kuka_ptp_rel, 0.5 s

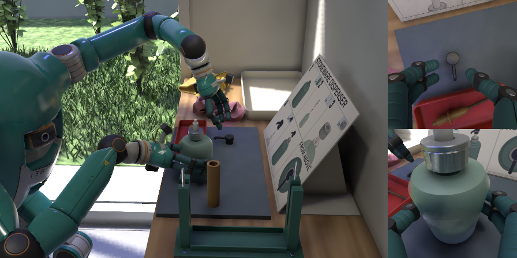R joints 78 45 -48 121 26 -54 134, 559 61 68, 64 67 -38, 72 -69 0, 78, tips 0 -50 145, 12 45 146, -12 46 147. L joints 117 85 -78 110 -94 73 -39, 580 265 85, 38 -3 -93, -5 -100 1, 38, tips 0 28 145, 12 -27 146, -12 -27 146. Torso joints 351. Base. Camera 857 -875 651, -27 85 -45, 96 30 -2

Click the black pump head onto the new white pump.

R: PTP_REL {A1 -0.16, A2 -0.03, A3 -0.07, A4 -0.05, A5 -0.12, A6 0.11, A7 0.01}
R: GRIP(63.2)
L: PTP_REL {A1 -3.53, A2 -3.00, A3 -3.76, A4 -4.35, A5 -2.06, A6 -7.08, A7 -6.54}
L: GRIP(26.3)
L: SET_thumb({thumb_x 0.0, thumb_y -2.3, thumb_z 1.6})
L: SET_index({index_x 0.0, index_y 2.1, index_z 1.5})
L: SET_middle({middle_x 0.0, middle_y 4.0, middle_z 1.5})
SET_torso({t1 1.0})
